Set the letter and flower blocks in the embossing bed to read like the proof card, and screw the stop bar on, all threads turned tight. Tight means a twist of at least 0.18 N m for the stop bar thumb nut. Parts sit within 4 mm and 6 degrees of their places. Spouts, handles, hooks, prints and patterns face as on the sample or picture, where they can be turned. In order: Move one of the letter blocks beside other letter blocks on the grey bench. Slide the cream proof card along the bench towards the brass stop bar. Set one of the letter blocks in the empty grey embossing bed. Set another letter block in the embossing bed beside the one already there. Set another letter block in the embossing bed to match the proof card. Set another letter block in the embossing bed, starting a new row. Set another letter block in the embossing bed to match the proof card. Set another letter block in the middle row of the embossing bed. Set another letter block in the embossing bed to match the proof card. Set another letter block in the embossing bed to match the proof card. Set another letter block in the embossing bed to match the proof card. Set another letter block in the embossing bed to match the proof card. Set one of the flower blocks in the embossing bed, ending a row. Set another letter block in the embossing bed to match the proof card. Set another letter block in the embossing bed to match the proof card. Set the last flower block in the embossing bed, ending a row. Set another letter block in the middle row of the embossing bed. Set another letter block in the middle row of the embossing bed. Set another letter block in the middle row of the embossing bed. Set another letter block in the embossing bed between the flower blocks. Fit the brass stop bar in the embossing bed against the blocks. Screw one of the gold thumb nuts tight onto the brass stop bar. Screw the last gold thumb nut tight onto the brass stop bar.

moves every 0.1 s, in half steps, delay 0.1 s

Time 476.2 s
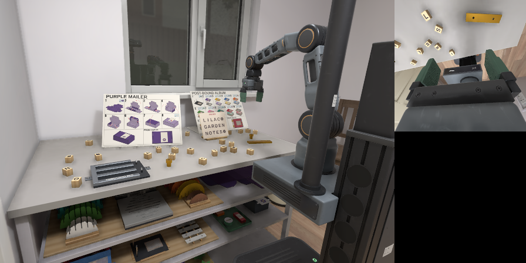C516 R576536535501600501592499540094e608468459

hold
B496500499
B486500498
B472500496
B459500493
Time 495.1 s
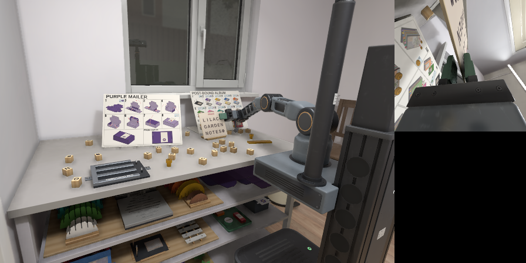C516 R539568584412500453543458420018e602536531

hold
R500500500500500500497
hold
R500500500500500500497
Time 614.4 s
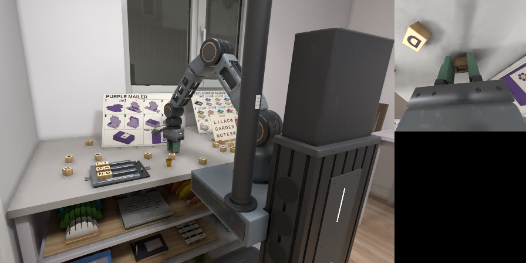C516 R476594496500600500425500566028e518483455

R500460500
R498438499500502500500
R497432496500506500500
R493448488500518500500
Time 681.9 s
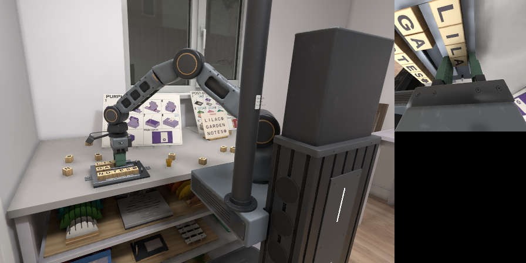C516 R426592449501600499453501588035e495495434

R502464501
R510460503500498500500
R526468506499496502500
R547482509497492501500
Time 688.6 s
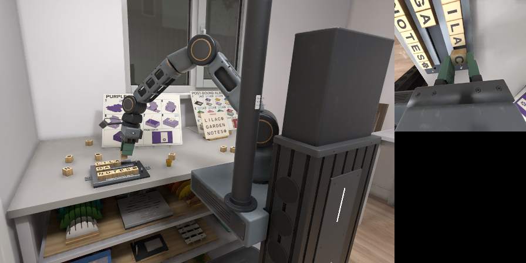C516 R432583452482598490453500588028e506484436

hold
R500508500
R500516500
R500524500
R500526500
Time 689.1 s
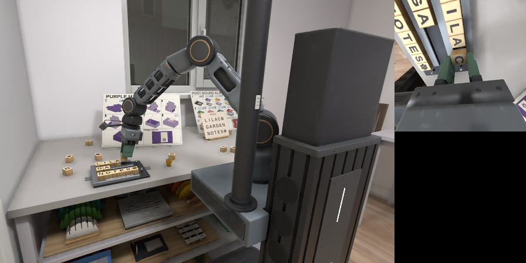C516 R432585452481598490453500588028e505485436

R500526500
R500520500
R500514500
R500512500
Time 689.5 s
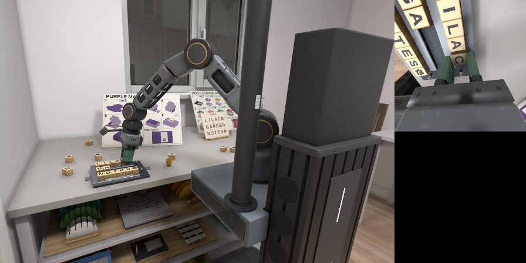C516 R432589452481598490453500588028e503487437

R498508499
R496502498
R496500498
R496500498
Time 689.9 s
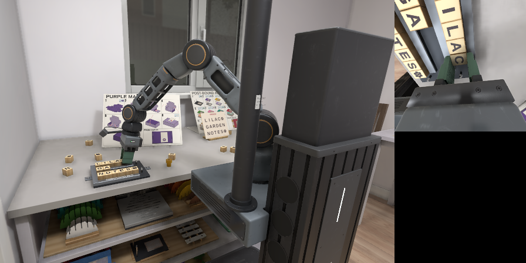C516 R431591452481598490453500588028e502488437

hold
hold
R498500499500500500510
R500500500500500500507
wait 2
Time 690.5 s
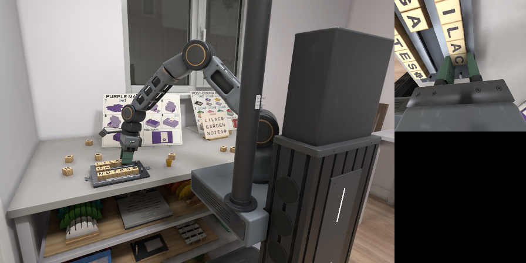C516 R431591452482598490453500588030e502488437

hold
hold
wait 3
R500488500
R500474500
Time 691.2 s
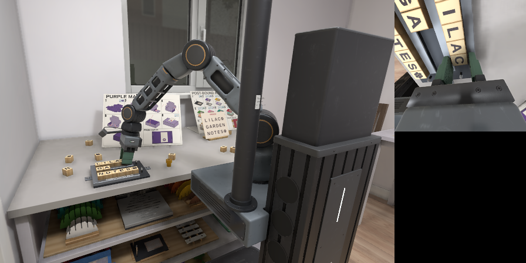C516 R431591452482598490453500588035e502488437

R497460501
R491458505501498498500
R472468516500494500500
R454484527500490500500
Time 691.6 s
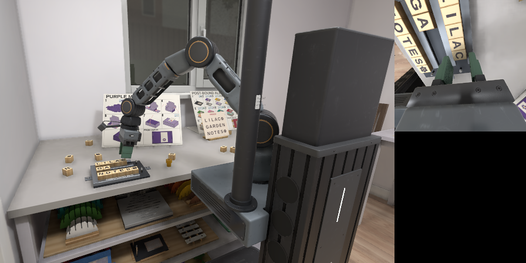C516 R430584452482598490452500588035e504485436

R429496541500486500500
R413500551500484500512
R407504555500482500500
R408504553500482500500
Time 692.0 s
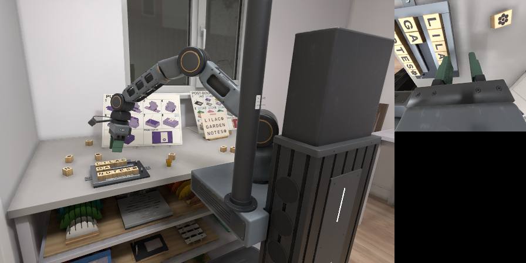C516 R417582460483598489444500583035e496495440

R420508546501484503500
R438514537501488503500
R462518524
R480520513500496500500
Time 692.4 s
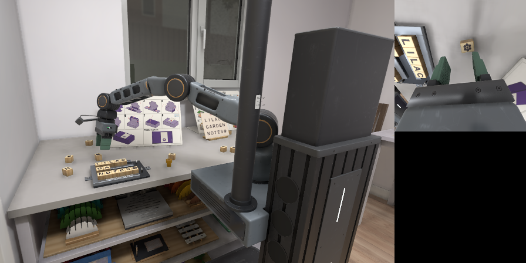C516 R400583470484598487435500576047e485518446

R491514505
R497510501
hold
R500500500
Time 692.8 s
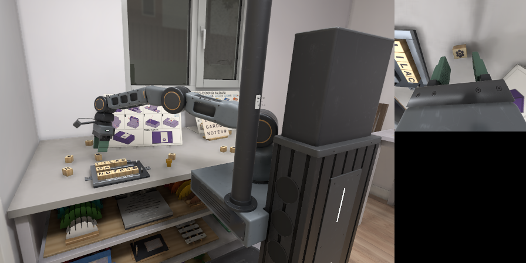C516 R398587471485598487434500575047e483526448

hold
hold
hold
R500506500499502502500
R500512500499504502500
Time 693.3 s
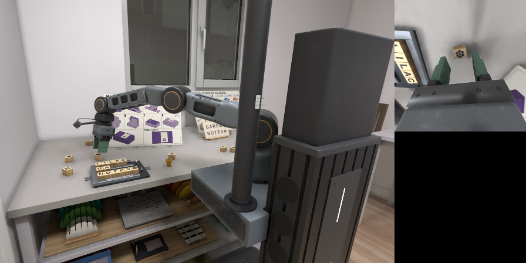C516 R398587471485598487434500575047e483526448

R500516500
R500520500
R500520500
R500516500500500500476
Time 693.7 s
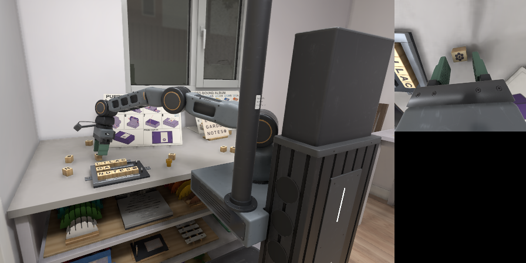C516 R398591471484598487435500576047e483526448

R500510500
R500508500
hold
hold
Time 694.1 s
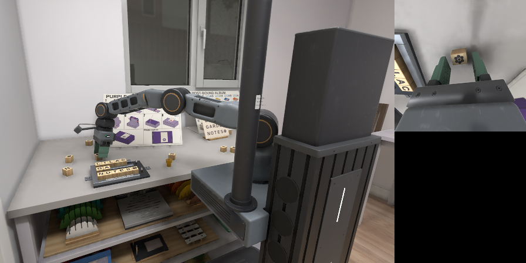C516 R397593471484598487435500576042e483527448

hold
hold
hold
hold
R500482500
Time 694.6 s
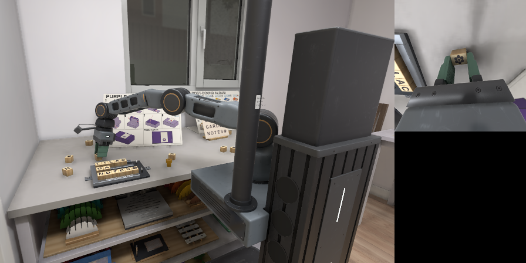C516 R397593471484598487435500576028e483527448

R500464500
R503442499
R508434497500502500500
R520444492500504500500
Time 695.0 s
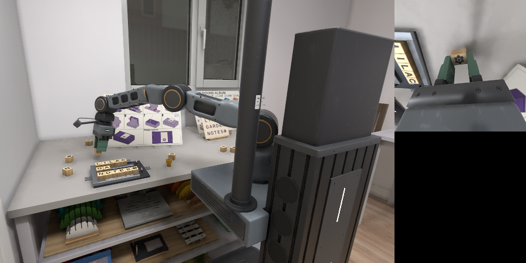C516 R398584471483598487436499577028e484524447

R536466486500506500500
R558486477500508500500
R580494468498512499500
R597496460499516497500
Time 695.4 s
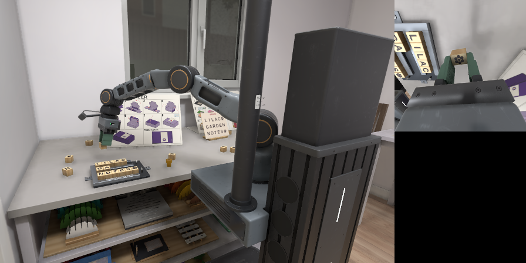C516 R405578468483598488439499579028e490507445

R605498457499516497500
R602502458499516497500
R592506462499514497500
R569510471499510497500
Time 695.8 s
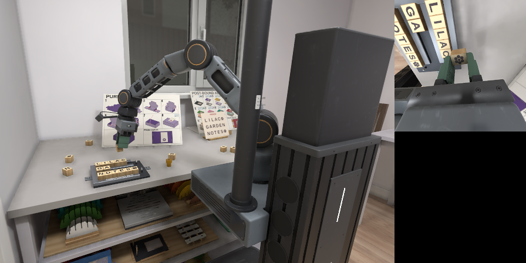C516 R425578460481598489448500586028e503487439

R550514480500508500500
R528518489
R513518495
R503514499
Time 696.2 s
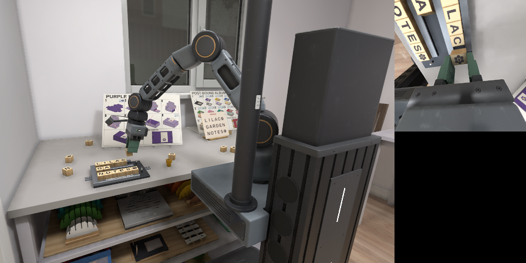C516 R437581455481598490453500589028e510481436

R500508500
R500504500
hold
hold
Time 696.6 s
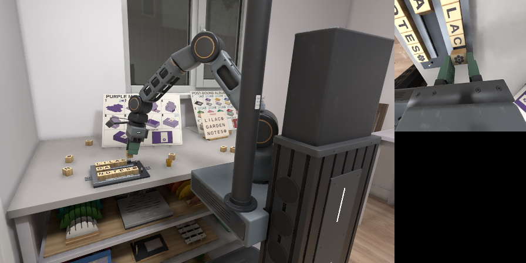C516 R437582455481598490453500588028e509482437

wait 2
R504508502501500498500
R505516503
R504524502499498497500
R502526501
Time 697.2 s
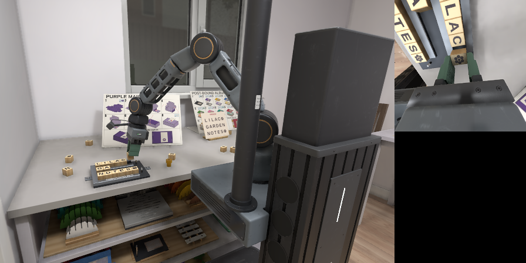C516 R437584455482598491453500588028e509482437

R502524501
R502522501
R502516501
R500510500
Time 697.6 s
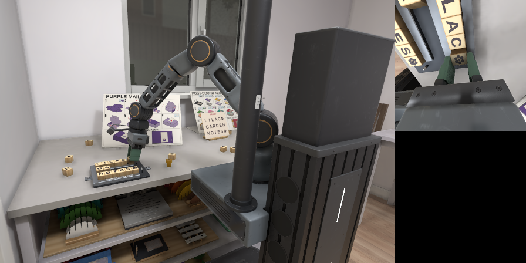C516 R438590455483598490453501588028e506485438

R495506497
R492504494
R492502494
hold
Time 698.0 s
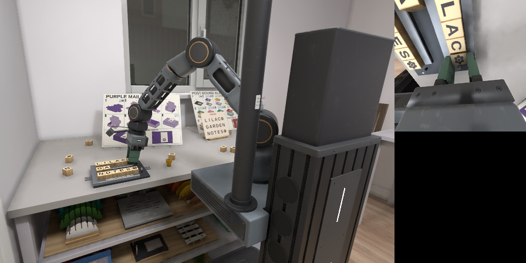C516 R437591455482598490453500588028e505486438

R496500498500500500500
hold
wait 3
R496500498
hold
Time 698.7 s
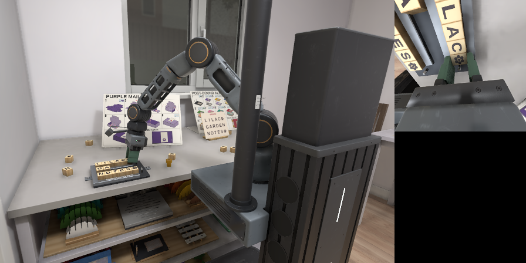C516 R436591454482598490453500588028e505486438

hold
R500500500
hold
hold
hold
R500500500
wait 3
R500500500500500500510
R500500500500500500507
hold
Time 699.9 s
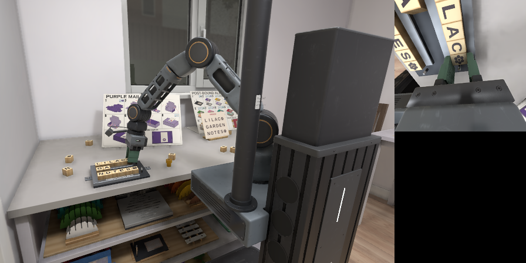C516 R436591454482598490453500588028e505486438

hold
hold
hold
hold
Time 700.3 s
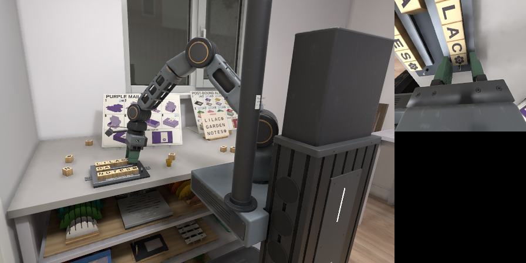C516 R436591454482598490453500588038e505486438

hold
hold
R498490499
R498478499
R500464500
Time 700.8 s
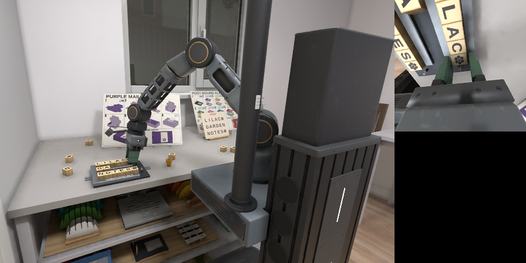C516 R436590454482598490453500588035e505486438

R507460503499502497500
R523470511498508495500
R543486521495514491500
R567498532493520488500
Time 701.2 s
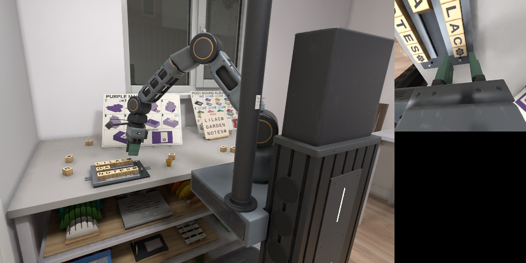C516 R438583455484598490455502589035e509482437

R586502542491526482500
R603504550490530480500
R613504555491534478500
R617504557492536474500
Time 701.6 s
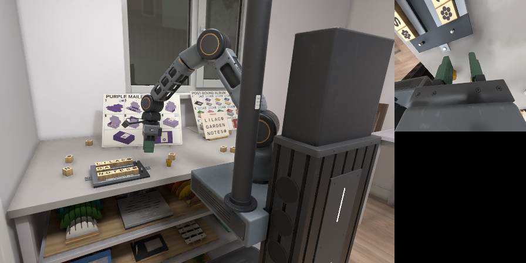C516 R455583463493599486472511595035e516479440

R617504557492536474500
R617502556493534472500
R620500556495534473500
R619500557498536472500
